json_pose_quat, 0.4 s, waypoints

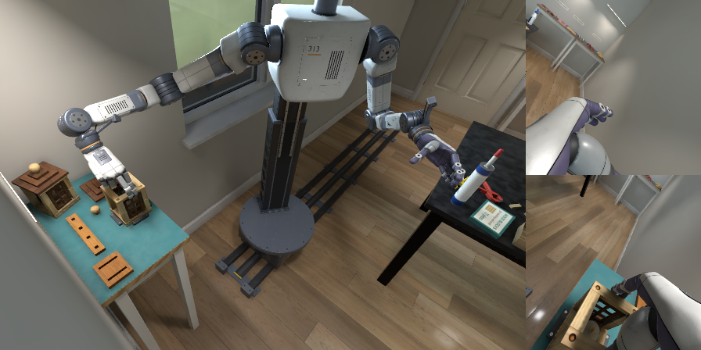R 285 -665 131, -3 5 -100, 80 60 1, 93, tips 15 -8 124, 24 100 126, 6 99 125, -10 43 56, -22 42 51. L 528 206 319, 69 -71 -13, -72 -69 -1, 96, tips 15 12 123, 21 -106 124, 4 -106 125, -13 -107 122, -28 -104 102. Base. Camera 971 -423 815, -68 21 -70, 22 97 8
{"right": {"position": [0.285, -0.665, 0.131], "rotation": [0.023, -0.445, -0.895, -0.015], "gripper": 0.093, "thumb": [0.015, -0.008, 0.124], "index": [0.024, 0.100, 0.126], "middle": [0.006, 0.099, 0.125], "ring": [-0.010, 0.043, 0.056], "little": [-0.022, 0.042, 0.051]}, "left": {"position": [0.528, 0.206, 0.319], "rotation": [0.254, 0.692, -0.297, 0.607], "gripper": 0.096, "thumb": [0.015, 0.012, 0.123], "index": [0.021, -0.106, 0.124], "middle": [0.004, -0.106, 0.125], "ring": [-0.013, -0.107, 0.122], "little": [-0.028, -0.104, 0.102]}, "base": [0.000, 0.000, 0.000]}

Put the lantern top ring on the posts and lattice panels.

{"right": {"gripper": 0.096, "thumb": [0.011, -0.022, 0.119], "index": [0.025, 0.107, 0.123], "middle": [0.006, 0.110, 0.124], "little": [-0.022, 0.041, 0.051]}}
